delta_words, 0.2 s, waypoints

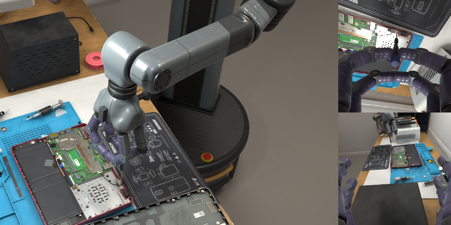R -329 779 1187, 50 29 -81, -86 9 -50, 151, tips 22 -87 176, 22 87 176, -22 87 176, -22 -87 176. L -49 890 758, -7 99 -13, 71 -4 -71, 4, tips 22 12 156, 22 -11 156, -22 -6 154, -22 7 154. Camera 1039, 6 70 71, 100 -9 0

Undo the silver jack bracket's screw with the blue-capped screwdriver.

R right 0 L left 4 down 1 away 7 cw 22 tipright 2 close 4t501487492i499523483m500517489r500483488
